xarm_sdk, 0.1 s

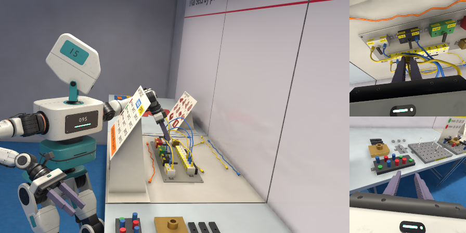R 576 -357 118, 85 23 -47, 26 -96 0, 44. L 404 401 174, 34 33 -88, -69 73 0, 13. Base. Camera 1382 -992 752, -54 80 -25, 80 58 11
right.set_servo_cartesian([576.4, -357.4, 117.8, 179.9, -62.0, 15.4])
right.set_gripper_position(289)
left.set_servo_cartesian([404.4, 401.2, 174.1, 179.8, 28.2, -136.7])
left.set_gripper_position(84)
base.move(0.0, 0.0, 0.0)

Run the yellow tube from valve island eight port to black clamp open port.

right.set_servo_cartesian([576.4, -357.4, 117.8, 179.7, -62.1, 15.5])
left.set_servo_cartesian([411.5, 395.6, 138.8, 180.0, 30.7, -145.1])
left.set_gripper_position(0)
